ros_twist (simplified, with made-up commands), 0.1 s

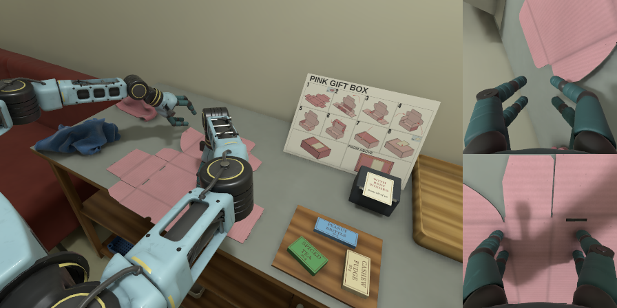R 593 -71 15, 0 0 -100, -100 2 0, 110, tips 19 -63 132, 19 63 131, -19 63 131, -19 -62 132. L 744 146 100, 64 -38 -66, -56 35 -75, 34, tips 19 23 131, 19 -28 131, -19 -28 131, -19 27 131. Base. Camera 63 -389 614, 70 34 -63, 48 -88 5

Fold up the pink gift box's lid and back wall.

right_twist: {linear: {x: 0.000, y: 0.000, z: 0.000}, angular: {x: 0.00, y: 0.00, z: 0.00}}
right_gripper: {position: 0.096}
right_thumb: {thumb_x: 0.000, thumb_y: 0.000, thumb_z: 0.000}
right_index: {index_x: 0.000, index_y: 0.011, index_z: 0.000}
right_middle: {middle_x: 0.000, middle_y: 0.011, middle_z: 0.000}
right_ring: {ring_x: 0.000, ring_y: -0.011, ring_z: -0.009}
left_twist: {linear: {x: -0.029, y: 0.034, z: -0.049}, angular: {x: 0.44, y: -0.30, z: -0.82}}
left_gripper: {position: 0.029}
left_thumb: {thumb_x: -0.009, thumb_y: -0.005, thumb_z: 0.001}
left_index: {index_x: 0.000, index_y: 0.031, index_z: -0.001}
left_middle: {middle_x: 0.000, middle_y: 0.031, middle_z: -0.001}
left_ring: {ring_x: 0.000, ring_y: -0.031, ring_z: 0.000}
cmd_vel: {linear: {x: 0.000, y: 0.000}, angular: {z: 0.00}}
